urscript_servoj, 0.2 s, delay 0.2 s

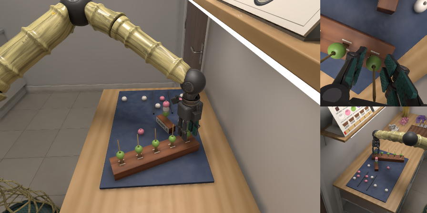R joints 120 19 -74 94 61 -64 31, 428 -865 105, 0 -1 -100, 73 -69 1, 40. Torso joints 610. Base. Camera -141 -918 647, 77 23 -59, 29 -96 0
servoj([2.0985, 0.3349, -1.2852, 1.6447, 1.0590, -1.1090, 0.5437])
rq_move(165)
set_torso([0.610])
set_base([0.000, 0.000, 0.0000])

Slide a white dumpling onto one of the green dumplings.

servoj([2.1062, 0.3318, -1.2930, 1.6424, 1.0509, -1.1167, 0.5480])
rq_move(156)
set_base([0.000, 0.000, 0.0003])
